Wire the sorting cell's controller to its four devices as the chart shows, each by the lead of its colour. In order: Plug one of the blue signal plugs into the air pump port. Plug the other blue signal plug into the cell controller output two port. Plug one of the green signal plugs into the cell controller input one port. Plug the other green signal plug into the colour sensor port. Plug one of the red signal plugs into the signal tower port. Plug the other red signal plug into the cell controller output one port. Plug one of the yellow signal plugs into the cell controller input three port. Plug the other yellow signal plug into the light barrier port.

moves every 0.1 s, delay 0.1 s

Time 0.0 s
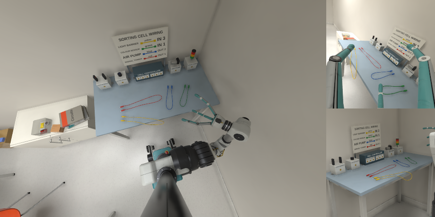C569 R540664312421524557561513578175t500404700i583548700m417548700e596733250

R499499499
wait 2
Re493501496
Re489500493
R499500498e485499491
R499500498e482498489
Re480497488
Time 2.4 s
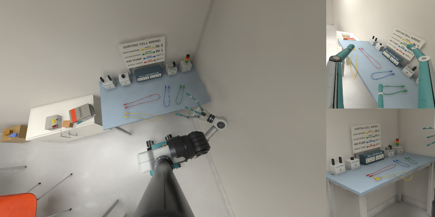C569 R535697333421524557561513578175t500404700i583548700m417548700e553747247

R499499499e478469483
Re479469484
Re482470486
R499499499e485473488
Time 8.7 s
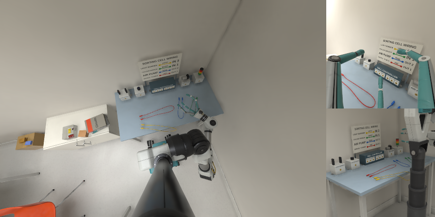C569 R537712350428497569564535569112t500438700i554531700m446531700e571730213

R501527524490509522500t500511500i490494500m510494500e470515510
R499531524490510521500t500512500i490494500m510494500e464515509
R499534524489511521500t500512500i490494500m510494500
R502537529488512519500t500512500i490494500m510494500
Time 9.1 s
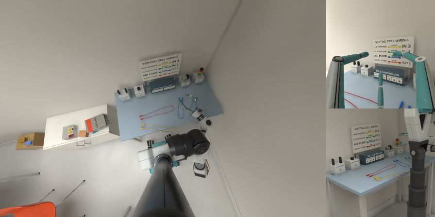C569 R539719358436488576559556558082t500453700i542524700m458524700e561734216

R506541535487512518500t500512500i489494500m511494500
R506545540485512517500t500513500i489494500m511494500
R503547541483511516500t500513500i489494500m511494500
R498547539481510515500t500512500i489494500m511494500
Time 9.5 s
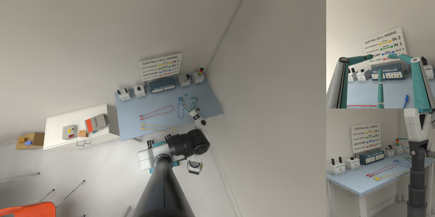C569 R542731368449486585552574543051t500469700i529516700m472516700e552739221

R496545536480509513500t500506500i491495500m509495500
R496541532479509512500t500504500i495497500m505497500e522502514
R497537527478509510500t500505499i496497499m504497499e534498511
R500531522477510510500t500501500i499499500m501499500
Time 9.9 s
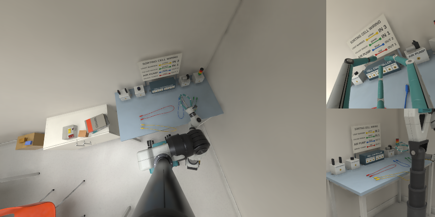C569 R542748382460498592541589520025t500481700i517510700m483510700e555742228

R503526517478511508500
R505518511480511507500
R505512506483511506500
R505507502486510505500e608453531
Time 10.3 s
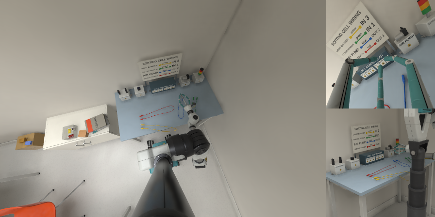C569 R544757387468514594534594497024t500482700i516509700m484509700e567739230

R506504499486510505500e615438547
R508503496486512505500e604434555
R511506492483513505500
R512511488481515505500
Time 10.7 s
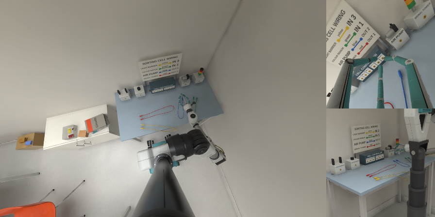C569 R546759388478528594526594478024t500482700i516509700m484509700e605719244

R511514486480516505500
R509517484479516505500
R506519484480515505500
R505521485481513505500
